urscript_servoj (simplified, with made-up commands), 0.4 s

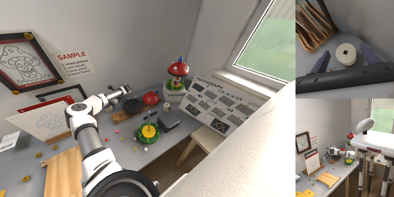R joints -15 91 110 74 128 96 -120, 902 -59 835, 41 65 -64, 84 -54 -1, 80. Torso joints 618. Base. Head -31 43. Camera 241 -43 1416, 63 -38 -68, -52 -85 0
servoj([-0.2684, 1.5838, 1.9194, 1.2874, 2.2331, 1.6720, -2.0880])
rq_move(70)
set_torso([0.618])
set_base([0.000, 0.000, 0.0000])
set_head([-0.5472, 0.7446])

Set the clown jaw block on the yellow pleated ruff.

servoj([-0.2541, 1.5417, 1.9430, 1.2462, 2.2562, 1.6422, -2.1044])
set_head([-0.5457, 0.7446])
